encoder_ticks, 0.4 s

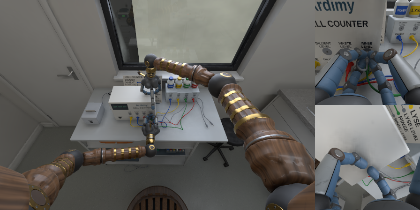R joints 10 77 -89 64 79 -83 138, 790 51 1058, 1 4 -100, 12 -99 -4, 6, tips 0 -14 159, 146 0 157, 0 12 158, -146 0 157. L joints 47 39 -127 95 -54 -76 -119, 674 51 922, 99 2 -14, 11 -71 70, 5, tips 0 13 178, 14 -1 178, 0 -12 178, -11 1 178. Torso joints 506. Base. Head 0 50. Camera 108 1 1746, 64 0 -77, 0 -100 0
2159,2926,1031,2779,2946,1107,3616,6,0,-14,159,146,0,157,0,12,158,-146,0,157,2584,2494,602,3134,1433,1184,698,5,0,13,178,14,-1,178,0,-12,178,-11,1,178,506,0,0,2048,2049,2618

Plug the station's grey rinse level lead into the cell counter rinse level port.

2153,2916,1026,2760,2944,1115,3606,23,0,-20,167,145,0,158,1,24,169,-146,0,158,2572,2498,623,3119,1442,1200,700,0,0,-10,164,-18,0,155,0,21,154,23,0,154,504,0,0,2048,2049,2618
